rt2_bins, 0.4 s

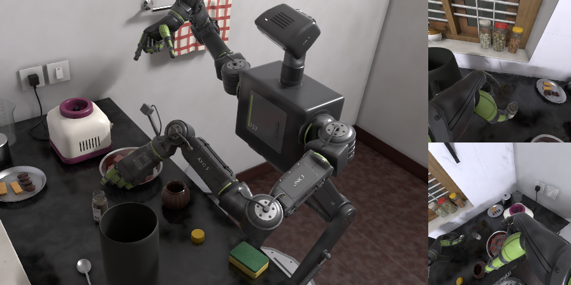R 295 -324 1247, 44 62 -65, 68 -70 -20, 72, tips 15 -12 123, 16 105 124, 6 44 75, -10 40 67, -21 39 60. L 555 -88 1055, 24 -63 -74, -93 -37 1, 39, tips 15 -10 124, 15 -84 125, 6 -44 75, -10 -41 66, -21 -39 60. Camera 943 839 1870, -50 -64 -58, -81 58 6

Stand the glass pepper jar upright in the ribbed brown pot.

0 128 128 128 128 128 128 64 128 128 128 128 128 128 128 128 128 128 128 128 128 128 128 133 98 86 134 129 122 151 128 128 128 128 128 128 128 128 128 128 128 128 128 128 128
